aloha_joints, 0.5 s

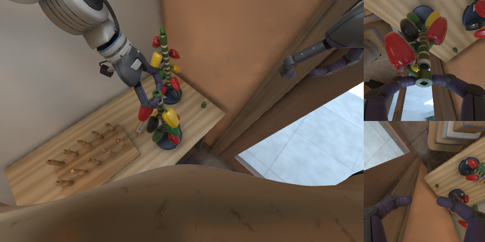R joints 159 44 -117 134 -74 41 84, 286 -281 1218, 15 1 -99, -4 100 0, 39, tips 0 -28 130, 0 27 131. L joints 110 24 -90 114 -64 21 0, 320 47 1125, -6 -40 -91, 99 -15 0, 21, tips 0 18 130, 0 -19 130. Torso joints 588. Base. Camera 79 -4 1437, 45 -3 -89, -6 -100 0
[1.913, 0.414, -1.576, 1.986, -1.119, 0.364, 0.008, 0.17, 0.000, 0.018, 0.130, 0.000, -0.019, 0.130, 2.769, 0.765, -2.038, 2.331, -1.284, 0.717, 1.462, 0.31, 0.000, -0.028, 0.130, 0.000, 0.027, 0.131, 0.588, 0.000, 0.000, 0.000]

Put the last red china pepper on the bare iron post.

[1.878, 0.410, -1.595, 1.992, -1.106, 0.322, -0.003, 0.05, 0.000, 0.006, 0.123, 0.000, -0.001, 0.120, 2.769, 0.765, -2.038, 2.330, -1.284, 0.717, 1.461, 0.31, 0.000, -0.028, 0.130, 0.000, 0.028, 0.131, 0.588, 0.000, 0.000, 0.000]
